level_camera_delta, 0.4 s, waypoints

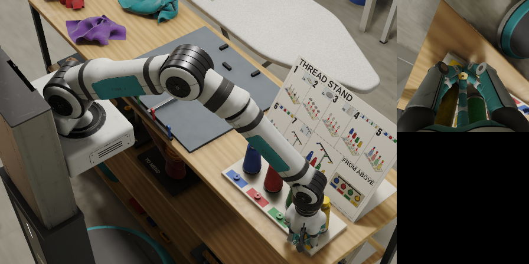R 280 1390 882, 8 99 7, -37 -4 93, 16, tips 0 -16 146, 15 -5 146, 10 13 146, -9 13 146, -15 -6 146. Base. Camera 2259, 0 74 67, 100 0 0

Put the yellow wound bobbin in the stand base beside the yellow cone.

R500500500500500500501t500499500i501500500m500501500r500501500l499500500 B500500500
